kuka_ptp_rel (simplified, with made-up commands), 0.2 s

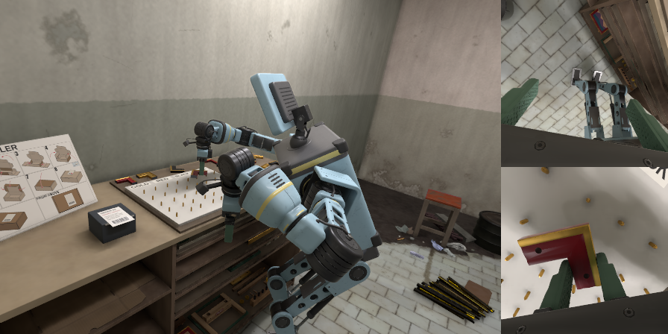R joints 121 42 -77 97 -89 103 51, 535 -224 953, 0 0 -100, 7 -100 0, 30. L joints 132 84 -72 118 -62 105 -138, 371 382 1043, 1 -26 -97, 0 -97 26, 110. Torso joints 354. Base. Camera 367 1129 1486, -5 -94 -34, -99 1 11

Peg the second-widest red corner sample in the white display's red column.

R: PTP_REL {A1 0.40, A2 -7.59, A3 -1.75, A4 -8.46, A5 -1.47, A6 -1.30, A7 -0.69}
R: GRIP(0.8)
L: PTP_REL {A1 0.13, A2 -0.06, A3 0.10, A4 -0.04, A5 0.09, A6 0.13, A7 0.10}
SET_torso({t1 -0.9})
